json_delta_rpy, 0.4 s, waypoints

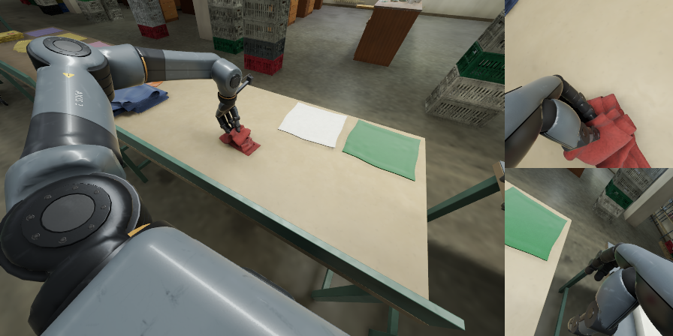R 529 -365 1000, 0 0 -100, 94 -33 0, 70, tips 17 4 123, 27 90 125, 6 90 124, -16 90 121. L 581 360 855, -8 -44 -89, -18 -88 45, 5, tips 17 -35 124, 24 -57 125, 6 -56 125, -13 -50 121. Base. Head 28 52. Camera 116 35 1308, 54 29 -79, 47 -88 0

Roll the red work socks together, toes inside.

{"right": {"position": {"x": 0.1, "y": 0.3, "z": 0.1}, "thumb": {"thumb_x": 0.1, "thumb_y": 0.0, "thumb_z": 0.0}, "index": {"index_x": -0.3, "index_y": 0.5, "index_z": -0.1}, "middle": {"middle_x": 0.0, "middle_y": 0.2, "middle_z": 0.0}, "ring": {"ring_x": 0.2, "ring_y": 0.2, "ring_z": 0.0}}, "left": {"position": {"x": -2.0, "y": -10.4, "z": 19.2}, "rotation": {"roll": 15.3, "pitch": -3.2, "yaw": -0.4}, "grip": 0.00, "thumb": {"thumb_x": 0.1, "thumb_y": -2.3, "thumb_z": -0.5}, "index": {"index_x": 0.0, "index_y": 1.9, "index_z": -0.9}, "middle": {"middle_x": 0.0, "middle_y": 2.0, "middle_z": -1.0}, "ring": {"ring_x": 0.0, "ring_y": 1.0, "ring_z": 0.0}}, "head": {"pan": -0.1, "tilt": 0.0}}
